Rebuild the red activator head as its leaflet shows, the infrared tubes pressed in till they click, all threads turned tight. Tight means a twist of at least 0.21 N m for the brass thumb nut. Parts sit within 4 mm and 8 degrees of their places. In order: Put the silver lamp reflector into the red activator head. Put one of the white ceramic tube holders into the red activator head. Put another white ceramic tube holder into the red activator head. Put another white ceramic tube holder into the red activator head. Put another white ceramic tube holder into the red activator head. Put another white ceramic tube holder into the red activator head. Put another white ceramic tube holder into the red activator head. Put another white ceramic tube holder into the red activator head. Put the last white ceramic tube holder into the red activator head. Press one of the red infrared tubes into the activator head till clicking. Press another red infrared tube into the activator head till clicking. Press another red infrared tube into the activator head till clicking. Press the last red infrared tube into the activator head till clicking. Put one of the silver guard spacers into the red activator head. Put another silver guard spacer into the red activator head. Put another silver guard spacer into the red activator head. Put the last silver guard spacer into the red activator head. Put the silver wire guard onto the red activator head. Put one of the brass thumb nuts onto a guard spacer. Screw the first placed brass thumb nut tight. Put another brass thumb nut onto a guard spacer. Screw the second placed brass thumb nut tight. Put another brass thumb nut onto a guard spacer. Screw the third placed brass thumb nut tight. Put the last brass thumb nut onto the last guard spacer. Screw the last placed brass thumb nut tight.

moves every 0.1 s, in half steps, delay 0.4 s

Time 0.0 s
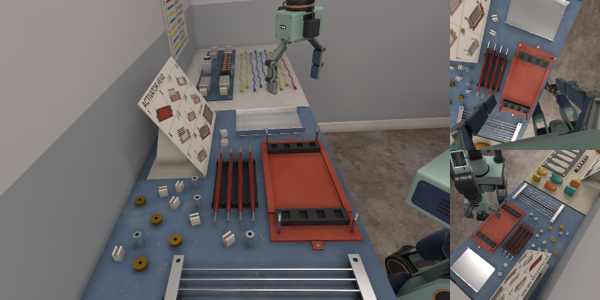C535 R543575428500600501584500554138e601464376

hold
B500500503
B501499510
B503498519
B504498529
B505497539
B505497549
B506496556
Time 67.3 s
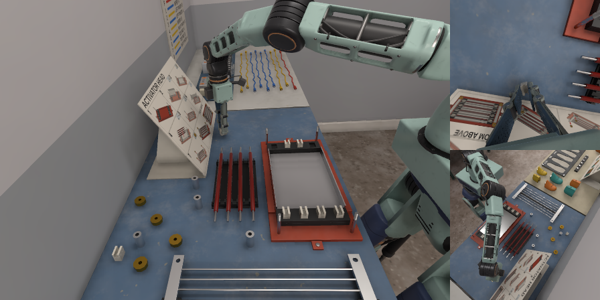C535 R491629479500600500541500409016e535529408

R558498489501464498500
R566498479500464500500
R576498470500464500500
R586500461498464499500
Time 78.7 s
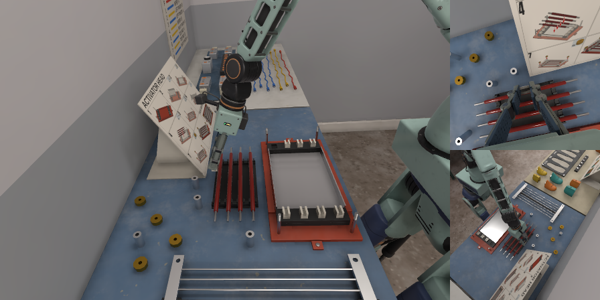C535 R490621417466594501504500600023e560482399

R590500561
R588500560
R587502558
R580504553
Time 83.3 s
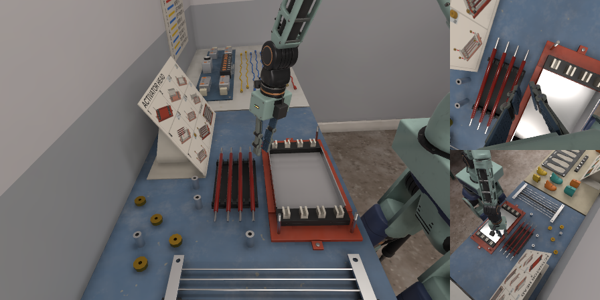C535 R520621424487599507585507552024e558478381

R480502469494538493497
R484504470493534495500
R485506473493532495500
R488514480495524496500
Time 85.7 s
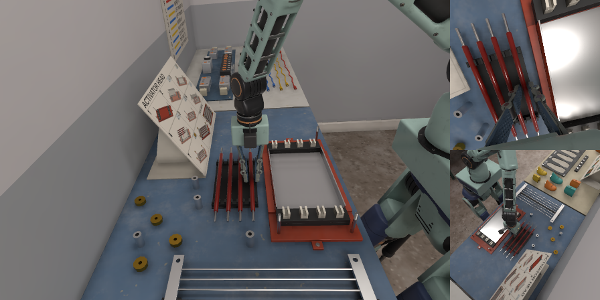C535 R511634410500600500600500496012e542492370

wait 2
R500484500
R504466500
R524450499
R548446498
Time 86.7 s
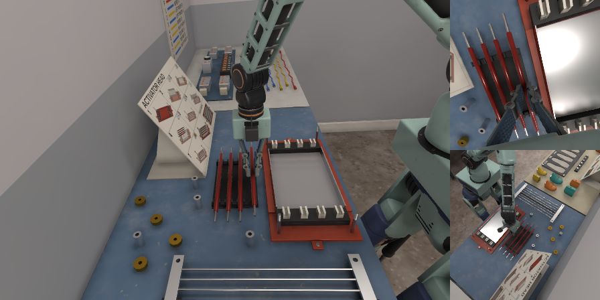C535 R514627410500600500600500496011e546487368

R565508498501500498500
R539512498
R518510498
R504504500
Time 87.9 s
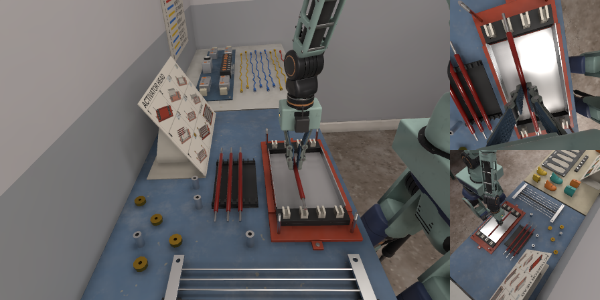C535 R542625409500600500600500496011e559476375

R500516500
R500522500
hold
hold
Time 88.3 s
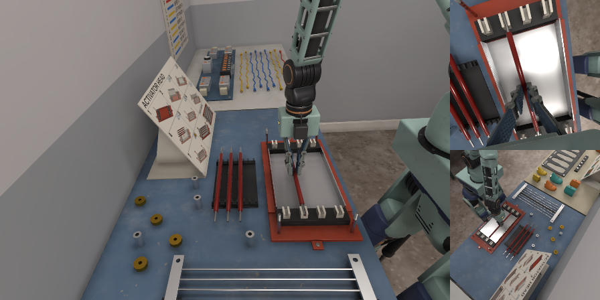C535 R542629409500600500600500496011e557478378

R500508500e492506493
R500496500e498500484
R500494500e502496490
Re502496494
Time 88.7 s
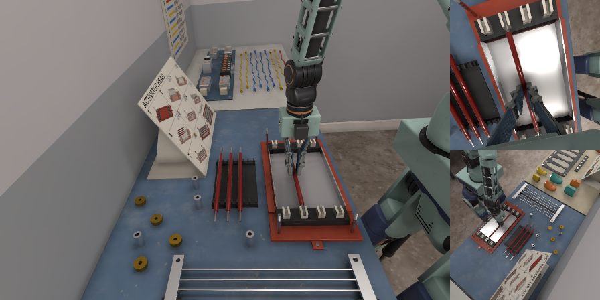C535 R542629409500600500600500496011e557478379

hold
hold
R500494500500500500510
hold
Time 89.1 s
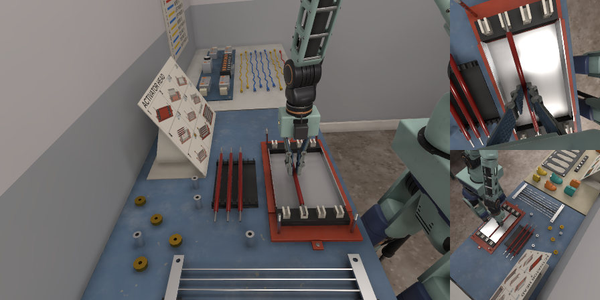C535 R542629409500600500600500496011e557478377

hold
hold
R500494500
R500480500
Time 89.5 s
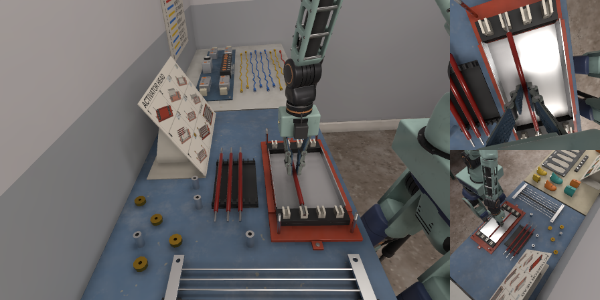C535 R542628409500600500600500496021e557478377

R487468501
R463462501
R435470500
R414486500
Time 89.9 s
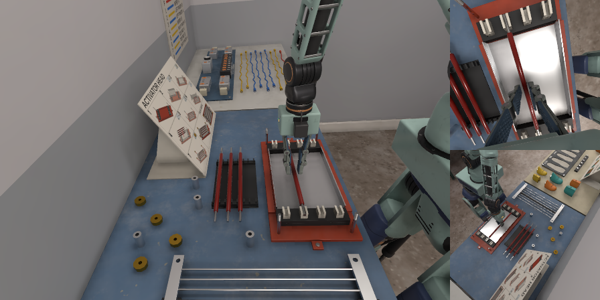C535 R542626409500600500600500496021e558477375

R404498503
R400502503
R407506502
R413508502
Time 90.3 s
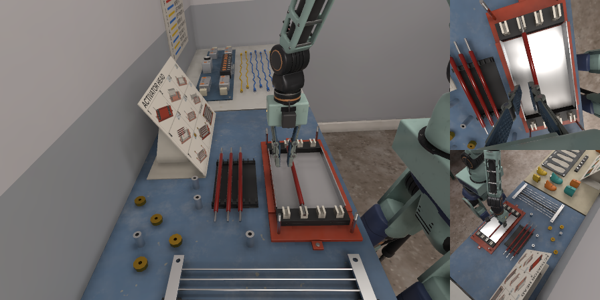C535 R532620409500600500600500496021e559476369

R433514501
R459520501
R480516501
R493508502
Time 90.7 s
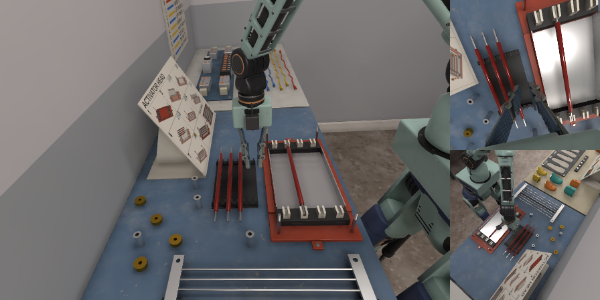C535 R509621410501600500600499496021e547486365

hold
hold
hold
R502508501
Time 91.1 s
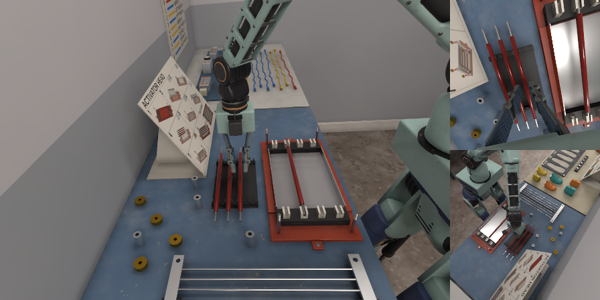C535 R503624410500600500600500496021e543490365

R502520501
R502534501
R501540503
R502534501
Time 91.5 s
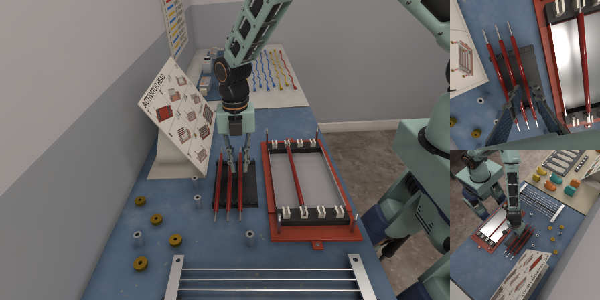C535 R503625410500600500600500496021e543491366

R500524500
R500512500
hold
R500500500
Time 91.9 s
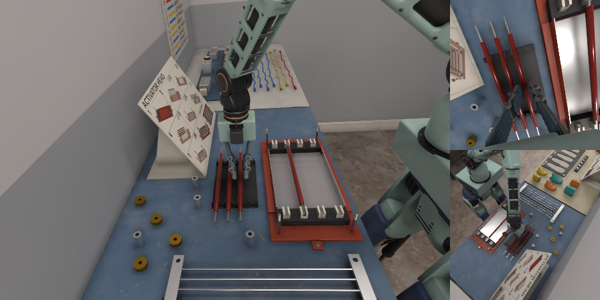C535 R503632410500600500600500496021e540495368

R500498500500500500479
hold
R500500500
hold
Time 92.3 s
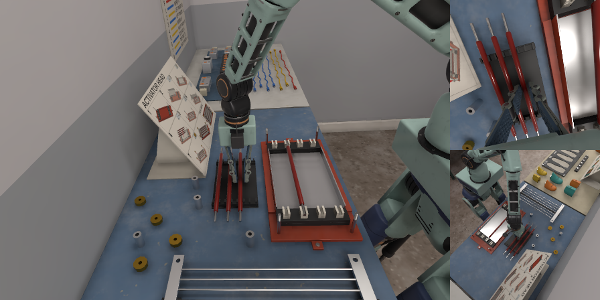C535 R503634410500600500600500496021e539496368

hold
hold
hold
hold
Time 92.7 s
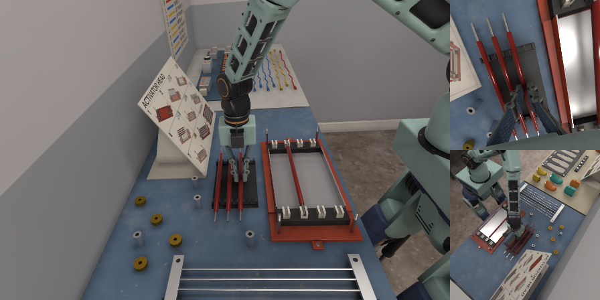C535 R503634410500600500600500496011e539496368

R500484500
R504466500
R531450497500500496500
R563448497499500491500
R588464496501500487500e531464480
R605484496500500485500e524474484
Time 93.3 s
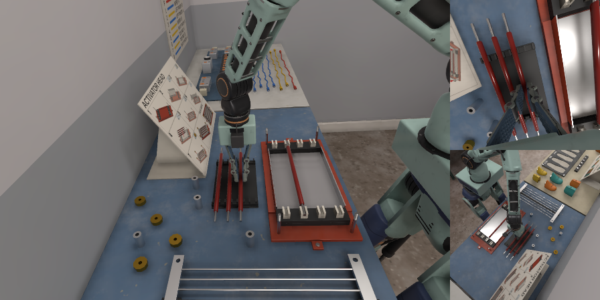C535 R503631410500600500600500496011e541493367

R609496496500500483500
R613498497498500482500
R614498495498500482500
R609500496500500483500
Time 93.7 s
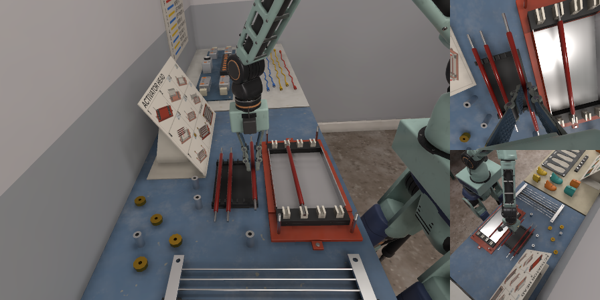C535 R518622409506600500600494496011e548485364

R605500496500500483500
R596502497500500485500
R572508496500502489500
R544510498500502494500
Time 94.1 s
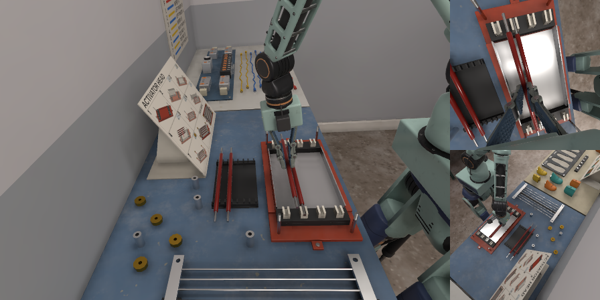C535 R543622408518598499598482496011e553481364

R520508499500500496500
hold
hold
hold
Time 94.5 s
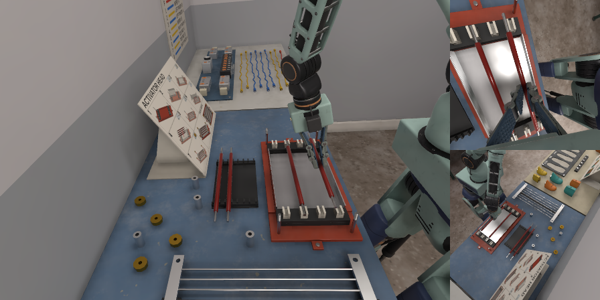C535 R561623407526597499596474496011e553480365

R499510502
R497520501
R497524501
R499522502
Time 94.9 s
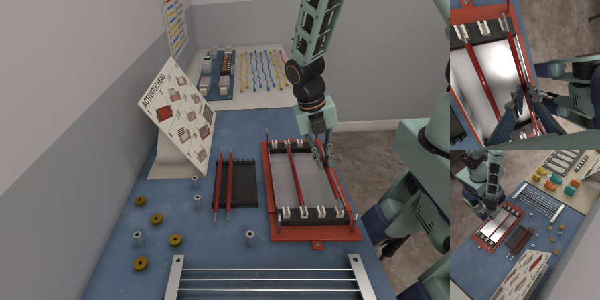C535 R562624407527596499596473496011e553480365

R500520500
R500516500
R500516500
R500522500
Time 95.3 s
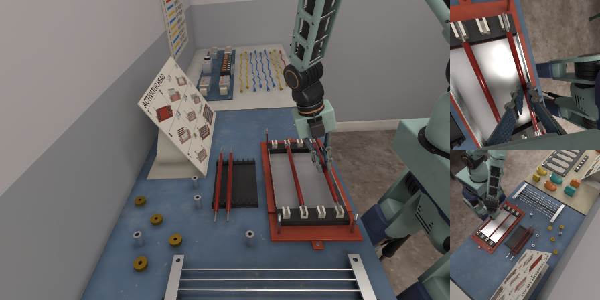C535 R562628408528596499596472496011e549484368

hold
hold
hold
R500508500
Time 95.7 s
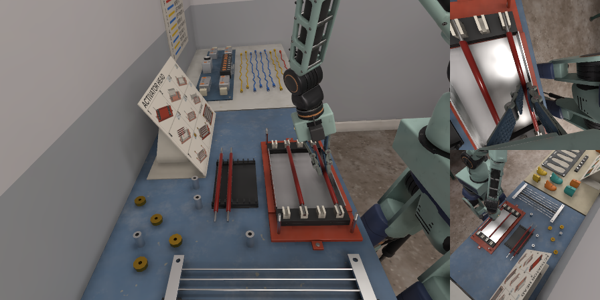C535 R562629408528596499596472496011e548484368

R500496500
R500494500
hold
hold
R500494500500498500510
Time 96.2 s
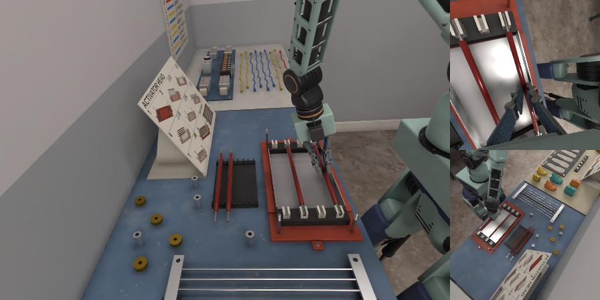C535 R562629408528596499596472496011e549484368

hold
hold
hold
R498492499
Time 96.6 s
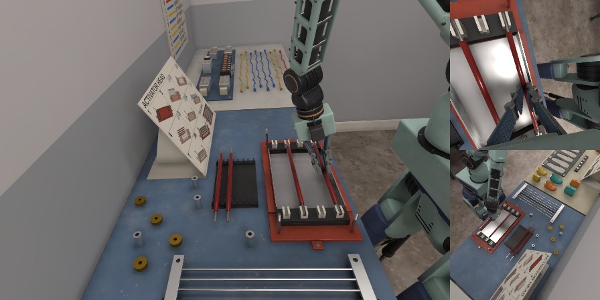C535 R562629408528596499596472496011e549484368

R500478500
R485466500501500503500
R454464501500500504500
R424472502501500509500
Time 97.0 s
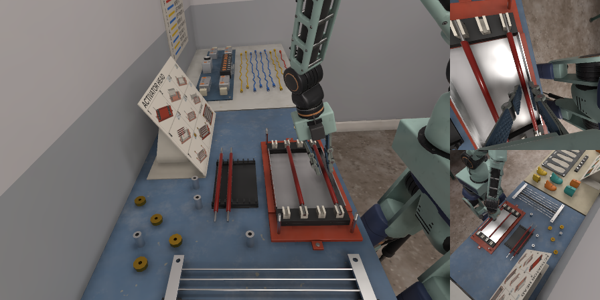C535 R562628408528596499596472497021e550483367

R407488502500500511500
R398500503500500511500
R395504504499500513500e474522494
R393506503500500515500e475522497
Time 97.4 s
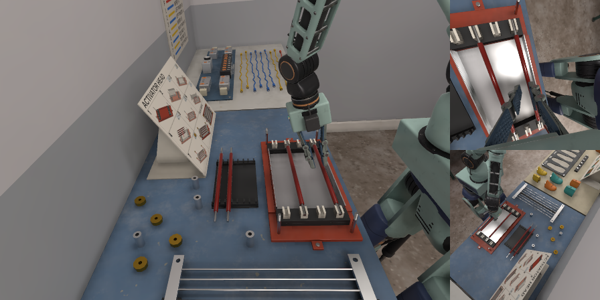C535 R553621408524597500597476497021e554479363

R395504504501500513500
R393504503501500513500
R393504503500500515500
R398506503500500515500
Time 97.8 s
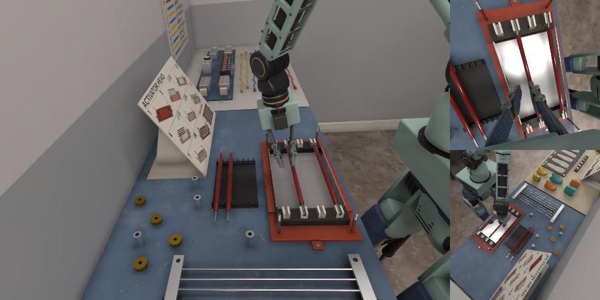C535 R530621409515599500599485497021e549484362

R406506504499500513500
R424510502500500511500
R449514504501500509500
R473512502
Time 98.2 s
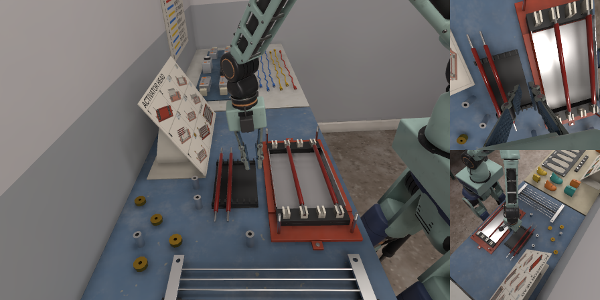C535 R507622410506600500600494497021e544490363

hold
hold
hold
hold
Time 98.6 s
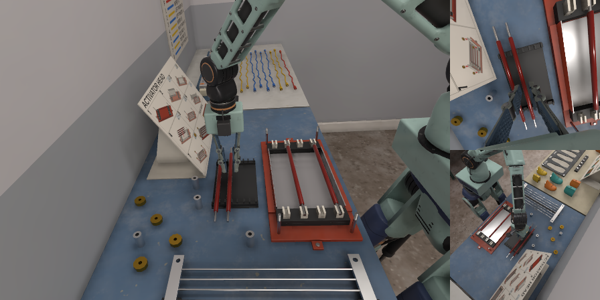C535 R496624410501600500600499497021e540494364

R502510501499502502500
R502520501
R501532503
R499538502
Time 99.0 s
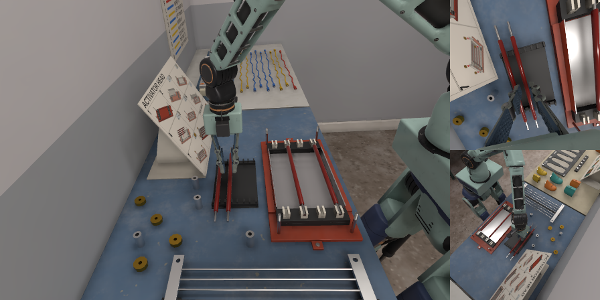C535 R495624410500600500600500497021e540494364

R502534501
R502524501
R501512498
hold
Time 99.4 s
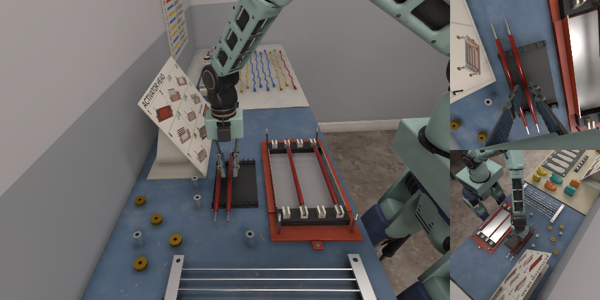C535 R495631411500600500600500496021e537498366

hold
R499500502500500500479
hold
hold
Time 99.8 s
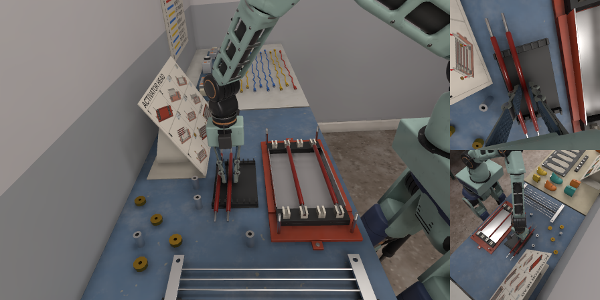C535 R495634410500600500600500496021e536499367

hold
hold
hold
hold
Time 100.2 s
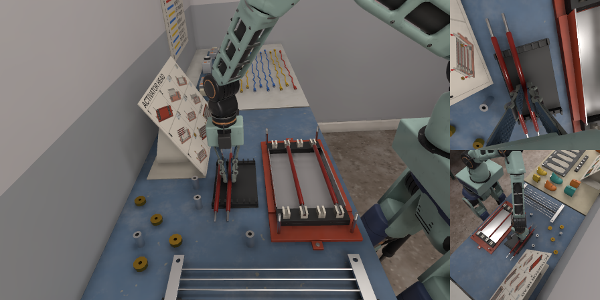C535 R495634411500600500600500496011e536499367

hold
R503484499
R507466498
R529450498499500497500
R555446498500500496500
R582462498501500492500
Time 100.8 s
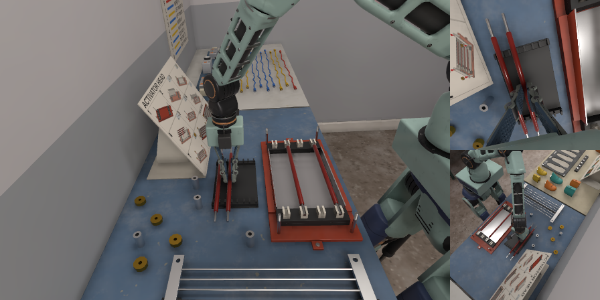C535 R495634411500600500600500496011e537499367

R601482495500500489500e532466489
R607496495498500488500e528472494
R607498495498500488500
R609500496500500489500
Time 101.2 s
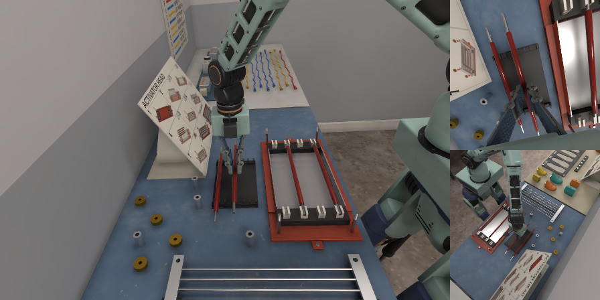C535 R504623410501600500600499496011e544489365

R607500495500500489500
R603500495500500489500
R593502498500500489500
R567508499499500491500
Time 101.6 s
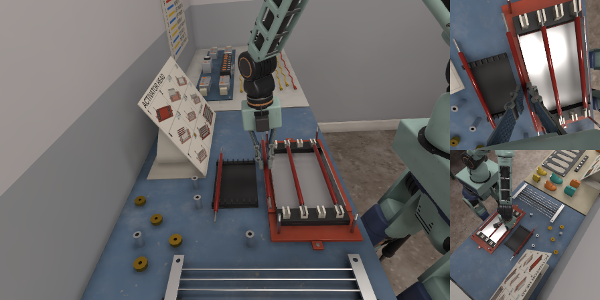C535 R524622409508600499600492496011e550483364

R541512499
R517508500
R504504500501500498500
hold
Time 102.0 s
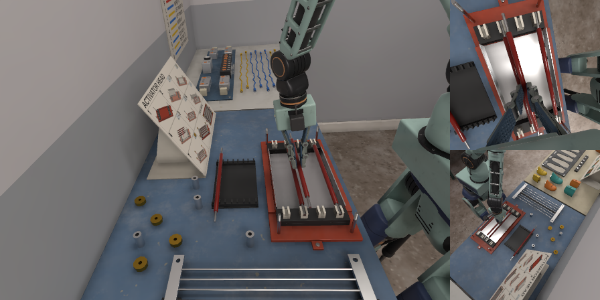C535 R549622408515599499599485496011e555478367

hold
hold
hold
R500508500
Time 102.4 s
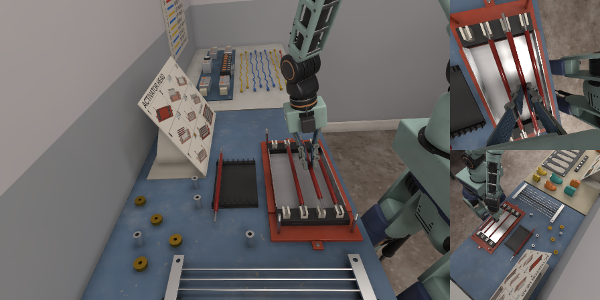C535 R552624408516599499599483496011e555479367

R500518500
R499524502
R500522500
R500518500
R500516500500500500500
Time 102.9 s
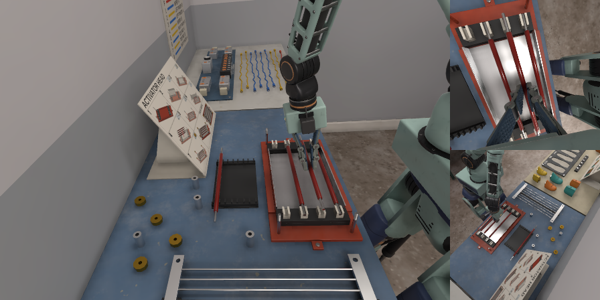C535 R552625408517599499598483496011e553480368

R500516500
R500520500
R500522500
hold
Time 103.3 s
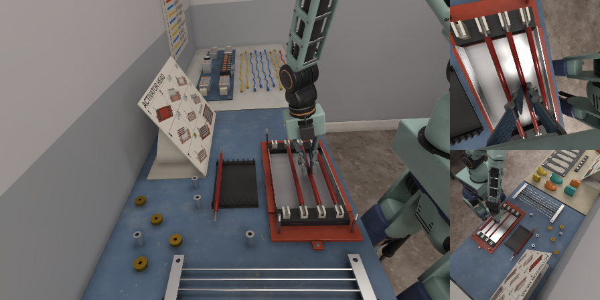C535 R552629408517599499598483496011e551482370

hold
R500508500
R500496500
R500494500
hold
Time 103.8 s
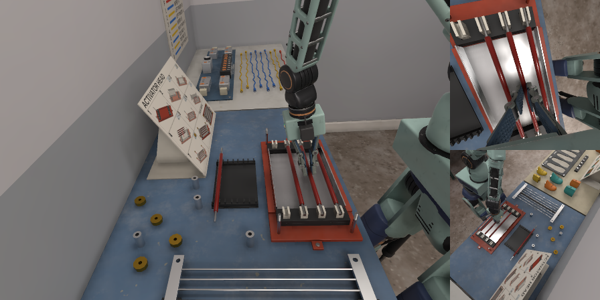C535 R552629408517599499598483496011e551482370

hold
R501494498500500500510
hold
R500496500
hold
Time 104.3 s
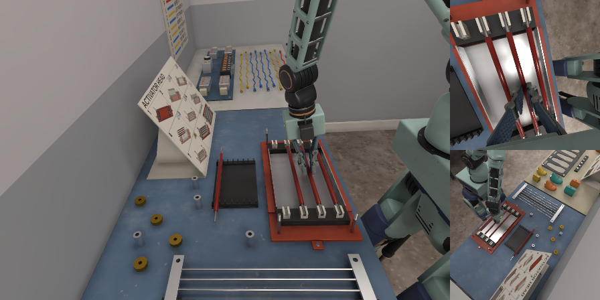C535 R552629408517599499598483496011e551482370

R500494500
R500478500
R485466500
R459462501499500502500
